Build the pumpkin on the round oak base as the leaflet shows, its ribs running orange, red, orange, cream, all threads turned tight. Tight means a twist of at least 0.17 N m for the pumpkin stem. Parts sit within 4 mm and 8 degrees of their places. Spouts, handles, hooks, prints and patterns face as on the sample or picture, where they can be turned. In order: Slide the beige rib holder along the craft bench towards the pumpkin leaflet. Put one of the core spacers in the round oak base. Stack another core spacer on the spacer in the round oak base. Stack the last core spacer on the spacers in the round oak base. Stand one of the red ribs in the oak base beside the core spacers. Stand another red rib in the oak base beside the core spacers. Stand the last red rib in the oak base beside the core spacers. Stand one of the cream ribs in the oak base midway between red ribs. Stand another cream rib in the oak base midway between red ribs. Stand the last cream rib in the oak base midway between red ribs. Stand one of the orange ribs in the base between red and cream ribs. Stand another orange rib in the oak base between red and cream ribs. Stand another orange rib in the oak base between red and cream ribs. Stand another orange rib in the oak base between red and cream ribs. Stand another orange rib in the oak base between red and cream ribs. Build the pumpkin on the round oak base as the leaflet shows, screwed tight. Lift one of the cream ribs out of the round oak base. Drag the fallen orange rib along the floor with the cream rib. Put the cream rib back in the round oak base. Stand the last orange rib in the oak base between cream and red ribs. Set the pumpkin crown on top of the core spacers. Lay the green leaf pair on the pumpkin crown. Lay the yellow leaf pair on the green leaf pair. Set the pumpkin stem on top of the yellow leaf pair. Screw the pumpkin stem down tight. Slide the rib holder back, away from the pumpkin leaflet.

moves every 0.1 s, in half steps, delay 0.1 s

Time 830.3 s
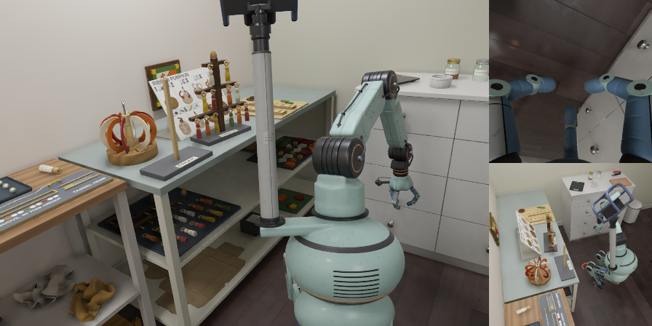C524 R655714589510599495570496571041t500470636i523514632m476514632e614576564

R438574549t500501496i502501501
R435574545t500503496i500500501m501500500
R429574542502502502500t500504498i494497498m506497497
R428572538t500502499i501500500m499500500
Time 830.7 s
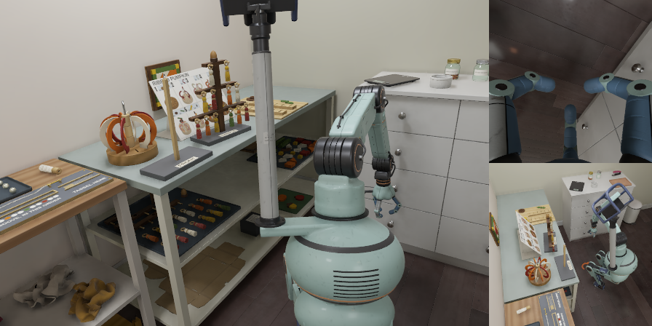C524 R639732600508600496571497570040t500470633i523513632m477513632e607593574

R427572534502502502500t500504498i497498498m502498499
R424572531503502504500t500500499i503502501m497502502
R421572525503502504500t500499500
R421572521
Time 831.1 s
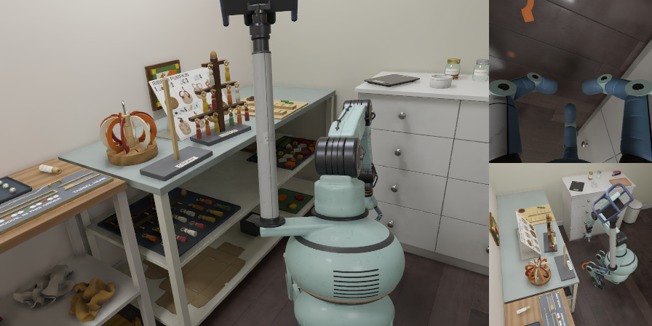C524 R625746607507600497572497569038t500472632i523513632m477513632e601604578

R420570517502502502500
R419570512503504504500
R418570506
R417572502502502502500
